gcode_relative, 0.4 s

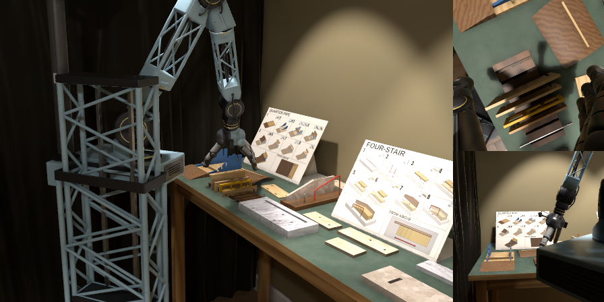R 486 -169 957, 33 13 -93, 43 -90 2, 152, tips 0 -101 171, 30 98 174, 0 99 173, -30 99 173. Camera -1328 -897 1505, 90 37 -25, 38 -92 1

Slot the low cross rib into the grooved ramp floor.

G91 G1 X-37.0 Y-35.0 Z-1.1 A1.0 B-1.8 C9.6 S152.3
